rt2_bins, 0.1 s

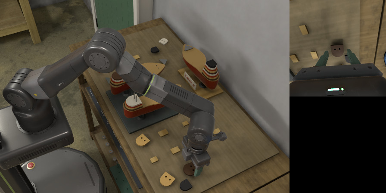R 509 -486 905, 0 0 -100, -7 -100 0, 61. Base. Camera 106 -909 1919, 29 59 -76, 90 -44 0

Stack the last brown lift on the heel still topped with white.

0 128 128 123 128 128 128 113 128 128 128
